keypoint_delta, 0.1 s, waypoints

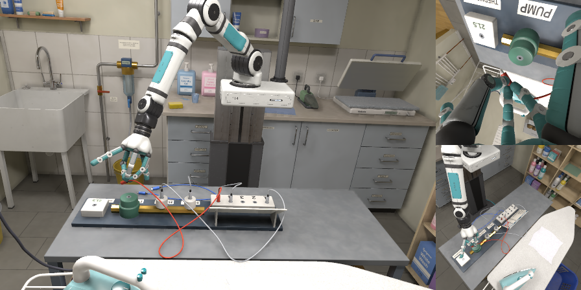R -276 547 936, -23 82 -52, 76 -18 -63, 6, tips 0 -10 146, 113 -36 129, 7 9 147, -7 9 147, -113 -36 129. Base. Camera 706, 2 40 92, 100 -6 0

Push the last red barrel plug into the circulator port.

R487506515533495476523488481t500500500i500499500m488498495r512499495l500499500 B499500500
